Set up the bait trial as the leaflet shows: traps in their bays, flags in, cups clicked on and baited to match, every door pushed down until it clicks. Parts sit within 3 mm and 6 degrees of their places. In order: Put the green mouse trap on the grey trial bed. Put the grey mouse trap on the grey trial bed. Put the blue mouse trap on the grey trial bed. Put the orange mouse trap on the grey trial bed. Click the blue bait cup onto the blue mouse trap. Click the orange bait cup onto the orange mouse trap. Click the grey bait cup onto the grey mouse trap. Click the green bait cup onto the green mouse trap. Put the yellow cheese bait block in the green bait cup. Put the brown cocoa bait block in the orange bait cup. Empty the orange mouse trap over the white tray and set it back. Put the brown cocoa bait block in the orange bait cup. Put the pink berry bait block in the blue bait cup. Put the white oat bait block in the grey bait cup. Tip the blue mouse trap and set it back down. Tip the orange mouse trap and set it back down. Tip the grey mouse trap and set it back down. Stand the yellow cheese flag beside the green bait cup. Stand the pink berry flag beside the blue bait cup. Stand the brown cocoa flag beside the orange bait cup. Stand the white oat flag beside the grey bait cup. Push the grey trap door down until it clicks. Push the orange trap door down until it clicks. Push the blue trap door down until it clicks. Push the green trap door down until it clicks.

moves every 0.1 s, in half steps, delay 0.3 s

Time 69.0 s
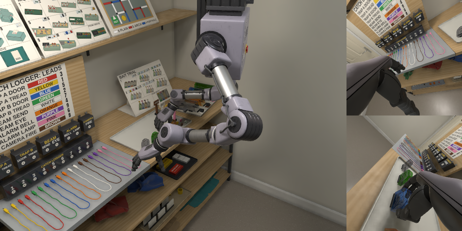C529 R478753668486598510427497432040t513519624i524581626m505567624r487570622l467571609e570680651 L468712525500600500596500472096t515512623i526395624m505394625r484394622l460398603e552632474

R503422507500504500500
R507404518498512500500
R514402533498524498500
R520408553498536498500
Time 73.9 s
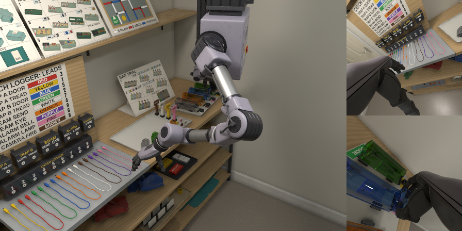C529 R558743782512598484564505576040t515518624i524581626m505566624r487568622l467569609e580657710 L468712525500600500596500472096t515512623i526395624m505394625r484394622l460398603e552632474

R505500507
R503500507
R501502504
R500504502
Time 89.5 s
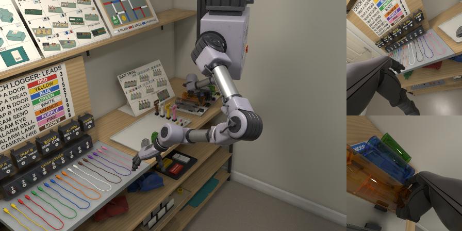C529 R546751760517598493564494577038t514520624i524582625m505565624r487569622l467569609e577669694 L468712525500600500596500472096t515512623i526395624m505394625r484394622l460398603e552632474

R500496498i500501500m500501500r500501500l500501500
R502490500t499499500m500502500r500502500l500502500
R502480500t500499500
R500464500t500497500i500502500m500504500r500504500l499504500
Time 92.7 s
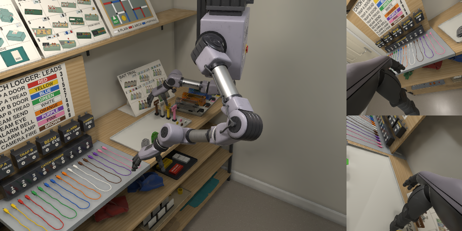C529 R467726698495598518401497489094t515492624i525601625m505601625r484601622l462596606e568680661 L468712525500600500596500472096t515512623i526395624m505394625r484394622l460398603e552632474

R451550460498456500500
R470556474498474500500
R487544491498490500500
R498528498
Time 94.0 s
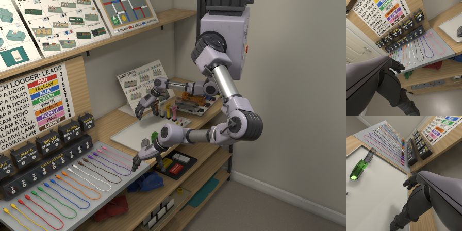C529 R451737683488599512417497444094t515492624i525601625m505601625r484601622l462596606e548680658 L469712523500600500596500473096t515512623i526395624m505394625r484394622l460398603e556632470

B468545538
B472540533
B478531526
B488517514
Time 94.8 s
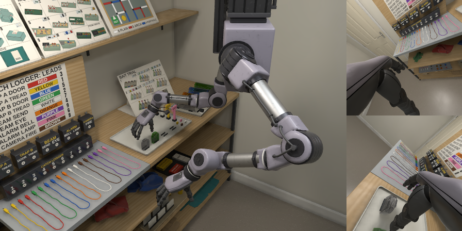C529 R452737632486599510427497432094t515492624i525601625m505601625r484601622l462596606e551680626 L497712477500600500599500490096t515512623i526395624m505394625r484394622l460398603e588632441

hold
hold
hold
hold
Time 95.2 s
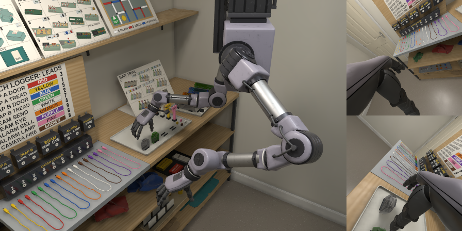C529 R452737633486599510427497432094t515492624i525601625m505601625r484601622l462596606e551680626 L496712478500600500599500489096t515512623i526395624m505394625r484394622l460398603e588632442

hold
R500524498t500503500i500496500m500497500r500497500l501496502
R501548496t500507500i499493500m500493500r501494500l502493503
R501564496t500510500i499490500m500490500r501491500l502490503
R500562498t500511500i499490500m500489500r501490500l502490501
R502552500t500511500i499489500m500489500r501489500l502490500
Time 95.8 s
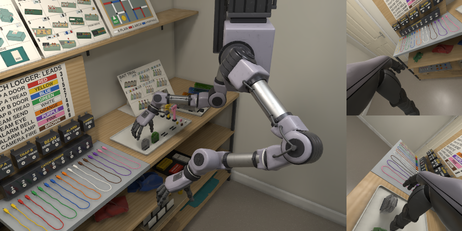C529 R452742633486599510427497432087t515495625i525597625m505598625r485598622l463592608e550680626 L496712478500600500599500489096t515512623i526395624m505394625r484394622l460398603e588632442

R500534500t500511500i499489500m500489500r501489500l502490499
R500516500t500511500i499489500m500489500r501489500l502491500
R500506500t500510500i499489500m500489500r501489500l501495500
Rt500510500i500495500m500495500r500495500l501497500
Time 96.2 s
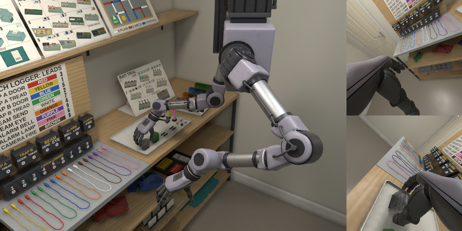C529 R452752633486599510427497432060t515509625i524583625m505584625r486585622l465578609e548679626 L496712478500600500599500489096t515512623i526395624m505394625r484394622l460398603e588632442

Rt500497500i500501500m500495500r500495500
Rt501503499i500497499m500499499r500495500
Rt501513498i499490499m500497499l500499500
Rt502524496i499486498m500496499
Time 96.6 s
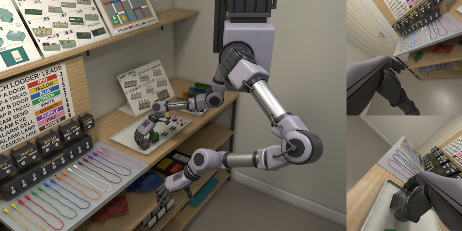C529 R452753633486599510427497432048t514514625i523579626m505575625r487575622l467573609e548679626 L496712478500600500599500489096t515512623i526395624m505394625r484394622l460398603e588632442

Rt502526495i499485498m500495499
R500486500t503526495i498482497m500494499l500499500
R500464500i498479496m500495499r500497500l501497500
R503436507500504500500t504523495i498477496
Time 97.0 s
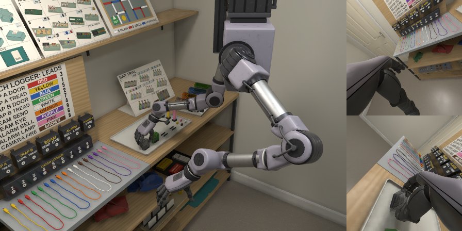C529 R452753633486599510427497432044t514516624i523579626m505571624r487571622l467572609e548679626 L496712478500600500599500489096t515512623i526395624m505394625r484394622l460398603e588632442

R509412516500512500500
R524406533498526498500
R541422551498542498500
R552446567498554498500
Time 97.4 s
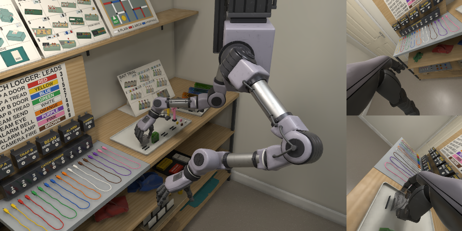C529 R453744633486599510426496433040t513518624i524580626m505566623r487568622l467569609e550680626 L496712478500600500599500489096t515512623i526395624m505394625r484394622l460398603e588632442

R559470574498562498500
R558488578499564496500
R557496576499564496500
R558498578500566498500t506523495
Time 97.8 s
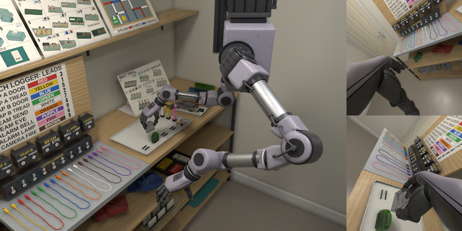C529 R463729647492599513407497465040t513518624i524580626m505566623r487568622l467569609e566680631 L496712478500600500599500489096t515512623i526395624m505394625r484394622l460398603e587632442

R560500579500564498500
R560498579501564496500
R558498578501562496500
R558498580501564496500
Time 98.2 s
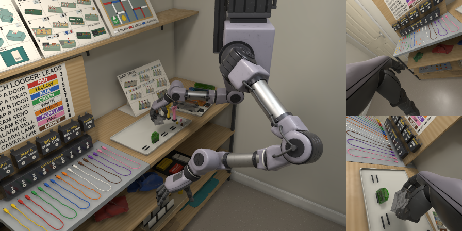C529 R474728660499599513400499504040t514518624i524580626m505566623r487568622l467569609e575679635 L496712478500600500599500489096t515512623i526395624m505394625r484394622l460398603e587632442

R562500581499566496500
R560500581498564498500
R562500581501564496500
R560498581501564496500
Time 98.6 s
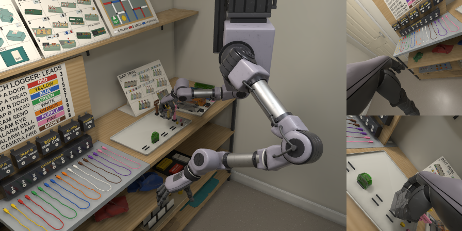C529 R488727678508599510414502551040t515518624i524580626m505566623r487568622l467569609e585675645 L496712478500600500599500489096t515512623i526395624m505394625r484394622l460398603e588632442

R558498578501564496500
R560498581499564496500
R562498581499564496500
R560498581499564496500
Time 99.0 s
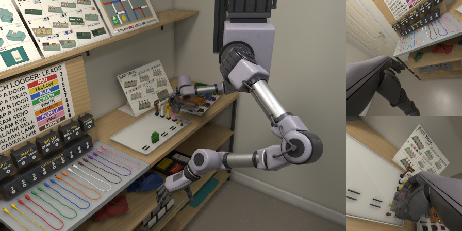C529 R498727692512599505441503581040t515518624i524580626m505566623r487568622l467569609e588671654 L496712478500600500599500489096t515512623i526395624m505394625r484394622l460398603e588632442

R562498581499564494500
R562496581499564496500
R562496581499564496500
R562498581499564496500
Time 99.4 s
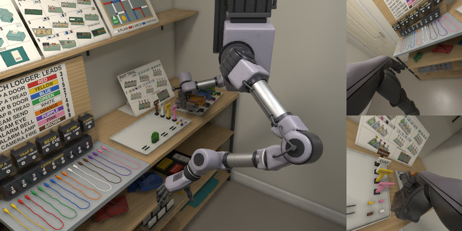C529 R513727710516599496488506599040t515518624i524580626m505566623r487568622l467569609e588661670 L496712478500600500599500489096t515512623i526395624m505394625r484394622l460398603e588632442

R558498578499562496500t502523495
R561496577499562496500
R557496574499560496500
R548504560501548496500
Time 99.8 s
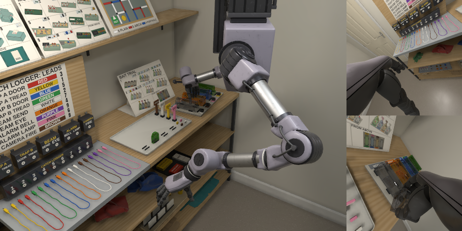C529 R525726726514598488533507594040t515518624i524580626m505566623r487568622l467569609e585651683 L496712478500600500599500489096t515512623i526395624m505394625r484394622l460398603e588632442

R527520538500530498500
R513526515500514498500
R504516503t505523495
hold
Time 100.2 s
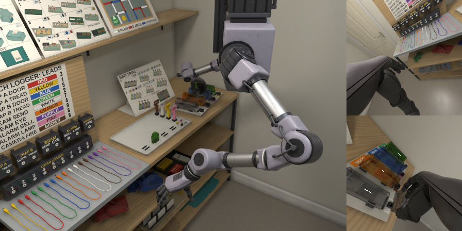C529 R534727738511598483562506578040t514518624i524580626m505566623r487568622l467569609e581647688 L496712478500600500599500489096t515512623i526395624m505394625r484394622l460398603e588632442

R500500500
hold
hold
hold
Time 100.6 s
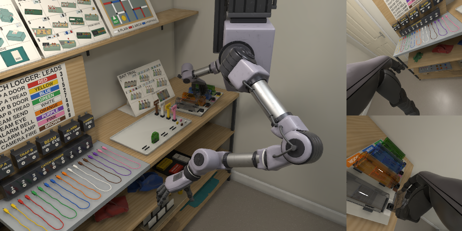C529 R535729739511598483565506576040t515518624i524580626m505566623r487568622l467569609e579650686 L496712478500600500599500489096t515512623i526395624m505394625r484394622l460398603e588632442

hold
R496518499502498498500
R494538497504498499500
R493556495502498498500
R496558499
R496552501
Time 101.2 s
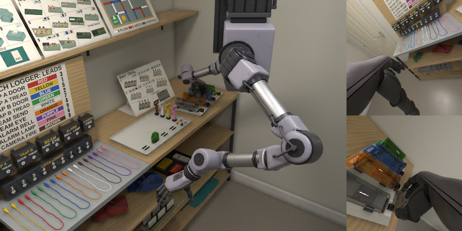C529 R535732739512598484564505577040t515518624i524580626m505566623r487568622l467569609e578651685 L496712478500600500599500489096t515512623i526395624m505394625r484394622l460398603e588632442

R498540500
R498530500
R500520500
R502510502
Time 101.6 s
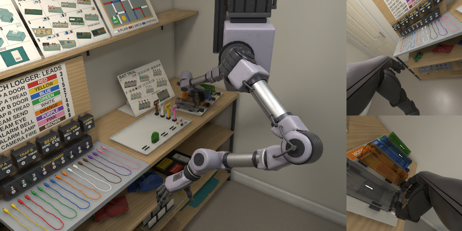C529 R534743738512598484564504577040t515518624i524580626m505566623r487568622l467569609e570660677 L496712478500600500599500489096t515512623i526395624m505394625r484394622l460398603e588632442

R503504507
R503500507
R503500507
R503502505
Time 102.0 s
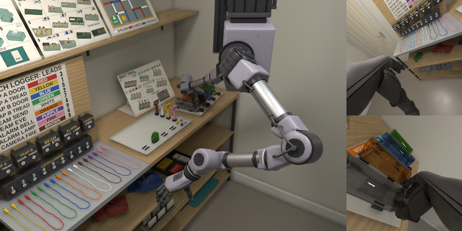C529 R534746739512598485564504577040t515518624i524580626m505566623r487568622l467569609e567662675 L496712478500600500599500489096t515512623i526395624m505394625r484394622l460398603e588632442

R500504502502500500500
R498506498504500499500
R497508495507500495500
R495508493509500494500
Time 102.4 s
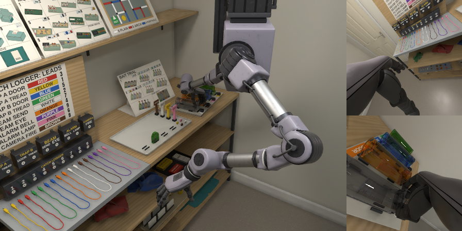C529 R534747740512598485564504577040t515518624i524580626m505566623r487568622l467569609e566662675 L496712478500600500599500489096t515512623i526395624m505394625r484394622l460398603e588632442

R496508491509500496500
R497504495507500497500
R498502498
hold
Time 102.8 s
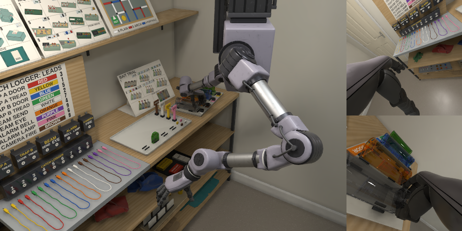C529 R534748739515598490564498577040t515518624i524580626m505566623r487568622l467569609e564664673 L496712478500600500599500489096t515512623i526395624m505394625r484394622l460398603e588632442

hold
R500506498502500498500
R498510498
R498514498
R498512498
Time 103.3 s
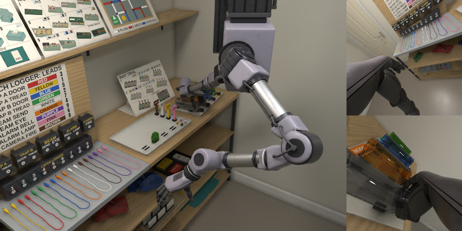C529 R534749739516598492564496577040t515518624i524580626m505566623r487568622l467569609e563665671 L496712478500600500599500489096t515512623i526395624m505394625r484394622l460398603e588632442

R499514496
R499516496500500500500
R499516494
hold
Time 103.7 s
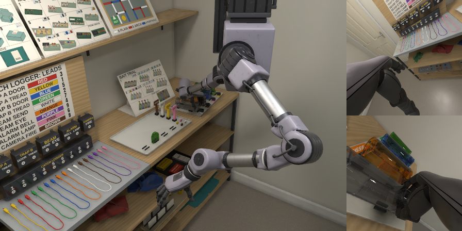C529 R533750739517598493564494577040t514518624i524580626m505566623r487568622l467569609e561666670 L496712478500600500599500489096t515512623i526395624m505394625r484394622l460398603e588632442

Rt504524494i498479496
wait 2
R501508496t502512498i499489499
R503502496t500499500i500499500
R502500498t500498500i500499500m500501500r500501500l500501500
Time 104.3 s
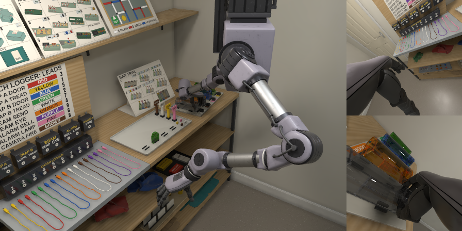C529 R533750739517598494564494577039t512520624i524582626m505566623r487568622l467569609e560666670 L496712478500600500599500489096t515512623i526395624m505394625r484394622l460398603e588632442

R502496498i500499500
R502490498t500499500i500500501m500502500r500502500l500502500
R502480500t500499500m500502500r500502500l500502500
R500462500t500495500i500504500m500506500r499506500l499505500
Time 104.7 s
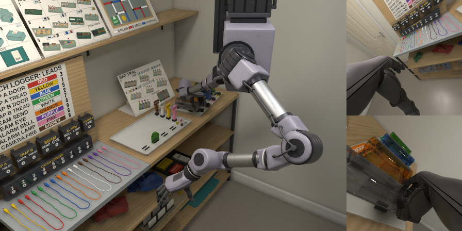C529 R533750738517598493564494577042t513517624i524583626m505566623r487568622l467569609e561666670 L496712478500600500599500489096t515512623i526395624m505394625r484394622l460398603e588632442

R498442500500496500500t501492500i501508499m500514501r499511500l498509500
R492420490500488500500t502490501i501510499m500514502r499516500l497516500
R480408476500476500500t502489501i501511500m500518502r498517500l497516499
R467424457498460500500t501489500i501509500m500516501r499515500l497514498
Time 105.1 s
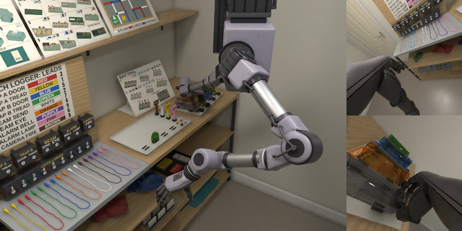C529 R534744738517598494563494577048t513515624i524585626m505571623r487572622l467573609e565665672 L496712478500600500599500489096t515512623i526395624m505394625r484394622l460398603e588632442

R454450440496444499500t501489500i501510499m500515500r499513499l498510497
R450478431496436499500t500489500i501507499m500512500r499511499l498508497
R448494431498434500500i501505499
R450500431500436500500t500497500
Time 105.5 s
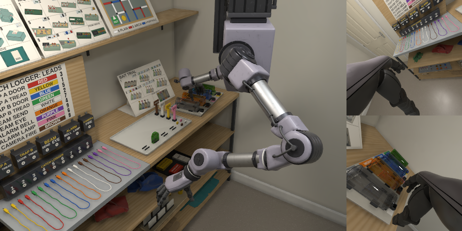C529 R527727731518598498541494591082t515500624i525600625m505594626r485594622l462593607e582657678 L496712478500600500599500489096t515512623i526395624m505394625r484394622l460398603e588632442

R448500431500436500500i500499501
R450500433498436500500
R451500436498436500500i500498501
R452500434498436502500i500498501
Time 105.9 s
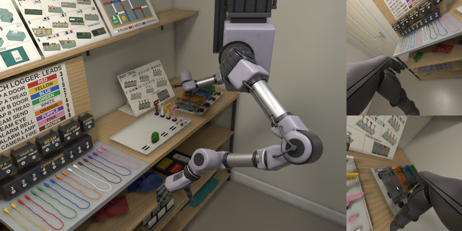C529 R518726719518598505501494600096t514492624i526605624m505601626r484601621l461598605e587660672 L496712478500600500599500489096t515512623i526395624m505394625r484394622l460398603e588632442

R452502434498436502500i500497501
R450500433500436502500
R450500433500434500500
R452502432498434500500
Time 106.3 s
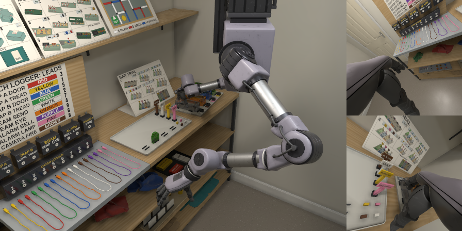C529 R507726704514598513452496588094t515493624i526602626m505601626r484601621l461598605e592665662 L496712478500600500599500489096t515512623i526395624m505394625r484394622l460398603e588632442

R450500433498436500500
R451500436498436502500
R449500435498436502500
R451500436498436502500
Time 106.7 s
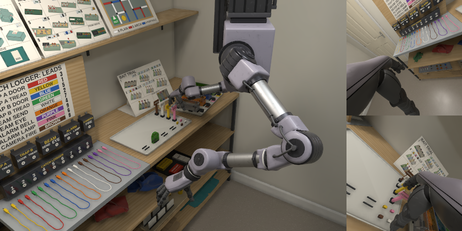C529 R498726692509598517421496562093t515493624i525601626m505601626r484601621l461598605e593667657 L496712478500600500599500489096t515512623i526395624m505394625r484394622l460398603e588632442

R450498433498436502500
R450500433498434500500
R451500436498436500500
R449498437498436500500
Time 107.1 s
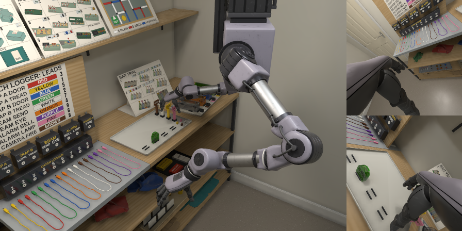C529 R486726677499598519401496515093t515493624i525601626m505601626r484601621l461598605e590671652 L496712478500600500599500489096t515512623i526395624m505394625r484394622l460398603e588632442

R449498435496434499500
R447500435496434499500
R451506438498436500500
R456532445498444500500
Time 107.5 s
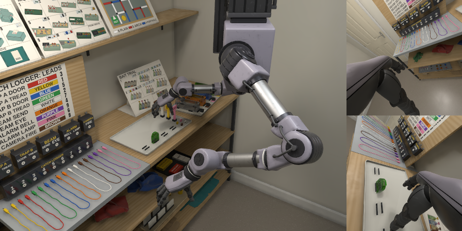C529 R477726665493598517403497476093t515493624i525601626m505601626r484601621l461598605e584673650 L496712478500600500599500489096t515512623i526395624m505394625r484394622l460398603e588632442

R462556452496454499500
R477562471498472500500
R492550488
R501530496498498500500
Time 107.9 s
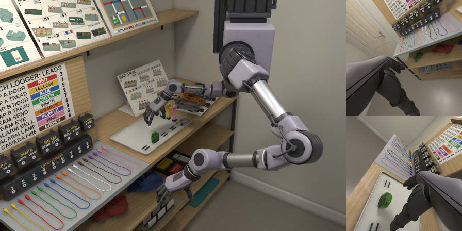C529 R467730653487598512422497438093t515493624i525601626m505601626r484601621l461598605e571676648 L496712478500600500599500489096t515512623i526395624m505394625r484394622l460398603e588632442

hold
hold
hold
hold
